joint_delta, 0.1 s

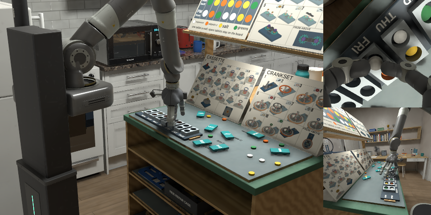R joints 22 43 19 121 -36 16 -17, 534 -15 51, 11 8 -99, 81 58 14, 14, tips 0 -22 158, 30 101 174, 0 15 160, -30 100 174. Torso joints 916. Base. Camera -692 -1242 702, 65 69 -32, 73 -69 0

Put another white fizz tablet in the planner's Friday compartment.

R505497504500500505495507t500496500i500500500m500504500r500500500
